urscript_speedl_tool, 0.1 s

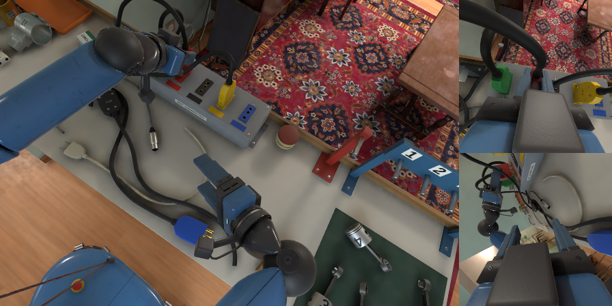R 15 478 167, -56 39 73, 13 91 -38, 68. L -44 479 473, 42 62 66, 84 0 -54, 22. Camera 1485, 12 90 41, 99 -13 0

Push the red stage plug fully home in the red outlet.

speedl(in_tool([0.000, 0.000, 0.000, 0.00, 0.00, 0.00]), a=5) # right
rq_move(70) # right
speedl(in_tool([0.000, 0.000, 0.000, 0.00, 0.00, 0.00]), a=5) # left
rq_move(234) # left
